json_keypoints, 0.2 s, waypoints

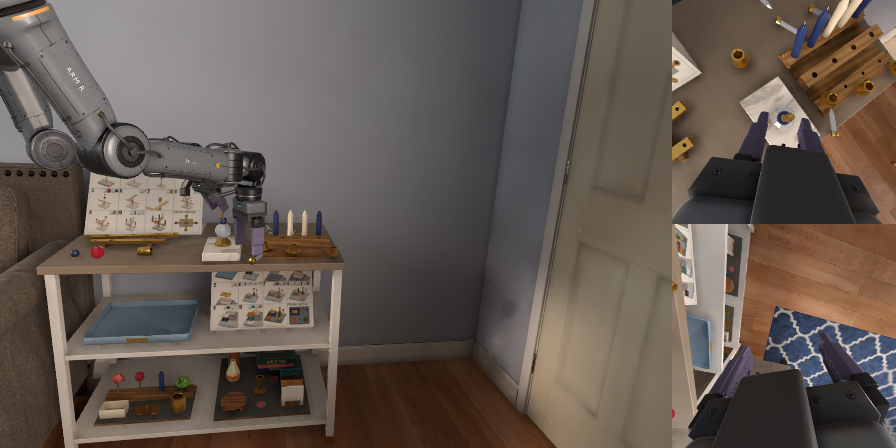R 533 -34 879, 0 0 -100, 0 -100 0, 94. L 597 329 906, 50 17 -85, 32 -95 0, 44. Base. Camera 51 -1058 1225, 58 78 -24, 81 -59 5
{"right": {"points": [533.2, -33.8, 998.8, 533.2, 23.2, 878.9, 533.1, -90.8, 878.8]}, "left": {"points": [536.5, 309.1, 1008.2, 606.6, 298.9, 906.2, 586.4, 359.5, 906.3]}, "base": [0.0, 0.0, 0.000]}

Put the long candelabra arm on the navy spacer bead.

{"right": {"points": [533.1, -33.6, 999.3, 533.1, 23.4, 879.3, 533.1, -90.6, 879.3]}, "left": {"points": [519.9, 320.6, 1047.8, 590.9, 310.8, 946.4, 569.9, 371.1, 946.0]}, "base": [-0.3, 0.6, -0.001]}
